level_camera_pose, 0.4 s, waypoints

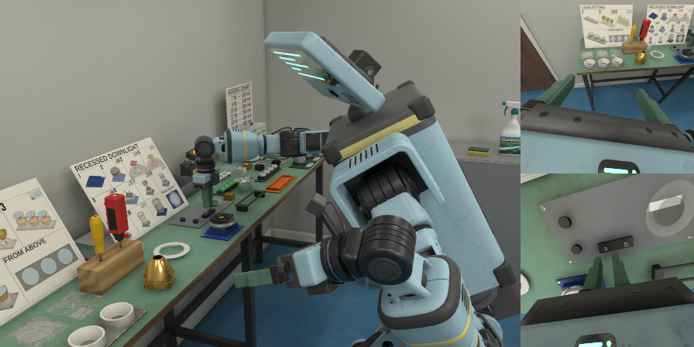R -207 590 1585, 0 100 0, 39 0 92, 19. L -6 366 670, -80 38 47, 56 20 80, 110. Base. Camera 647, -1 29 96, 100 3 0
R448647646500600500539500592019 L499591418420538547556520580110 B500500500

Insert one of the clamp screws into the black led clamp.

R446654647500600500539500592019 L499592418
